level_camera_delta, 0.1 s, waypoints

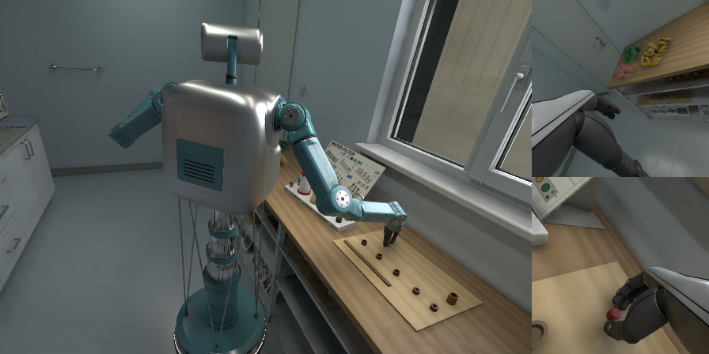R 585 715 942, 0 100 0, 72 0 69, 29, tips 15 25 124, 24 69 125, 6 69 125. L -441 460 1458, 0 100 0, -38 0 -92, 96, tips 15 12 123, 21 -106 124, 4 -106 125. Base. Camera 741, 4 43 90, 100 -8 0

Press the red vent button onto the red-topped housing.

R500502500499499500493t500504500i500495500m500496500 L500501500 B500500500
